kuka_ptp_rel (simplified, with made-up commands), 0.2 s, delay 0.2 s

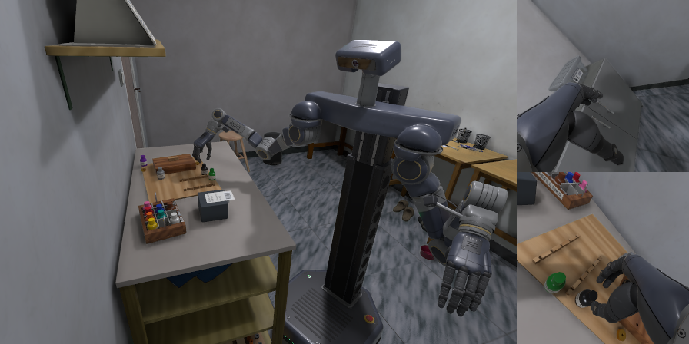R joints 99 61 -31 57 63 -93 -59, 242 -711 97, 0 0 -100, 100 -9 0, 32, tips 15 23 125, 24 71 126, 7 70 126, -10 40 66, -21 39 60. L joints 99 37 -42 128 56 -99 -5, 341 418 172, 20 4 -98, -96 -17 -20, 96, tips 15 12 123, 21 -106 124, 4 -106 125, -13 -107 122, -28 -104 102. Torso joints 519. Base. Camera 975 439 680, -63 -64 -44, -72 69 3

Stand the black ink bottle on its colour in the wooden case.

R: PTP_REL {A1 0.15, A2 -1.04, A3 -0.12, A4 -0.11, A5 -0.38, A6 0.73, A7 -0.82}
R: GRIP(29.3)
R: SET_thumb({thumb_x -0.1, thumb_y 2.4, thumb_z 0.0})
R: SET_index({index_x 0.0, index_y -2.1, index_z 0.0})
R: SET_middle({middle_x 0.0, middle_y -1.1, middle_z 0.0})
